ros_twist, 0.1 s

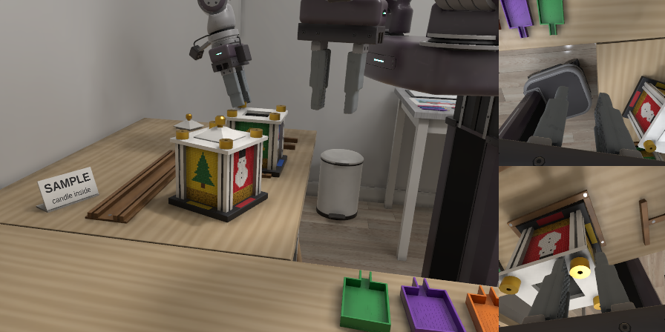R 399 -102 137, -29 15 -95, -43 -90 -1, 31. L 303 346 218, 0 0 -100, 87 -50 0, 32. Base. Camera 452 899 314, -7 -95 -32, -100 7 3

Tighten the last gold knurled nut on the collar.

right_twist: {linear: {x: -0.004, y: 0.006, z: -0.004}, angular: {x: -0.17, y: -0.73, z: 1.03}}
right_gripper: {position: 0.031}
left_twist: {linear: {x: -0.001, y: 0.003, z: -0.001}, angular: {x: 0.00, y: 0.00, z: 0.00}}
left_gripper: {position: 0.032}
cmd_vel: {linear: {x: 0.000, y: 0.000}, angular: {z: 0.00}}
